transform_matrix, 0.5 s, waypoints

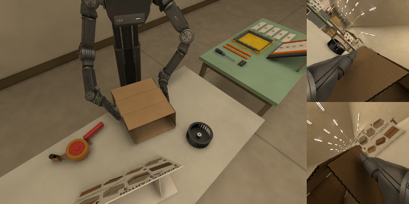R 570 -165 109, 16 99 1, 99 -16 3, 23, tips 46 87 63, 22 118 84, 4 126 90, -15 122 82, -34 104 70. L 535 61 98, 45 -89 1, -89 -45 -3, 27, tips 47 -87 63, 23 -122 80, 4 -130 84, -14 -119 85, -33 -103 72. Base. Camera 1189 -190 893, -59 21 -78, 29 96 4
right matrix: -0.031 0.987 0.157 0.570 -0.002 -0.157 0.988 -0.165 1.000 0.030 0.007 0.109; gripper: 0.023; thumb: 0.046 0.087 0.063; index: 0.022 0.118 0.084; middle: 0.004 0.126 0.090; ring: -0.015 0.122 0.082; little: -0.034 0.104 0.070
left matrix: -0.034 -0.890 0.454 0.535 -0.003 -0.454 -0.891 0.061 0.999 -0.032 0.013 0.098; gripper: 0.027; thumb: 0.047 -0.087 0.063; index: 0.023 -0.122 0.080; middle: 0.004 -0.130 0.084; ring: -0.014 -0.119 0.085; little: -0.033 -0.103 0.072
base: 0.000 0.000 0.000

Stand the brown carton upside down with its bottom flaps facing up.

right matrix: -0.036 0.987 0.157 0.566 -0.007 -0.157 0.988 -0.141 0.999 0.034 0.013 0.147; thumb: 0.047 0.087 0.063; index: 0.023 0.121 0.080; middle: 0.004 0.129 0.085; ring: -0.015 0.121 0.083; little: -0.034 0.104 0.071
left matrix: -0.037 -0.891 0.452 0.538 -0.008 -0.452 -0.892 0.036 0.999 -0.037 0.009 0.135; gripper: 0.026; index: 0.023 -0.121 0.081; ring: -0.015 -0.121 0.082
